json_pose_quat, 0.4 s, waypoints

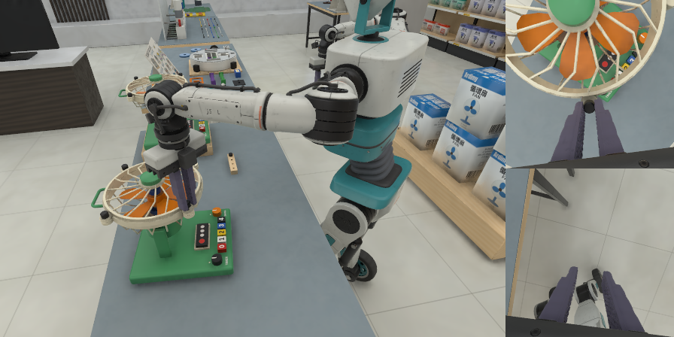R 352 -284 211, 0 0 -100, -55 -83 0, 38. L 201 640 274, 0 0 -100, 1 -100 0, 16. Base. Camera -270 945 756, 53 -61 -59, -77 -64 -2
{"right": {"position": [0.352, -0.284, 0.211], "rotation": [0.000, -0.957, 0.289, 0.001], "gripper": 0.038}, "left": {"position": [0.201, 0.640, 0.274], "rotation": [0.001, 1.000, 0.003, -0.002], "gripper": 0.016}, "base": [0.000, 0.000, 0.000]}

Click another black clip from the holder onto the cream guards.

{"right": {"position": [0.352, -0.285, 0.211]}, "left": {"position": [0.202, 0.640, 0.253], "rotation": [0.001, 1.000, 0.004, -0.001], "gripper": 0.000}}
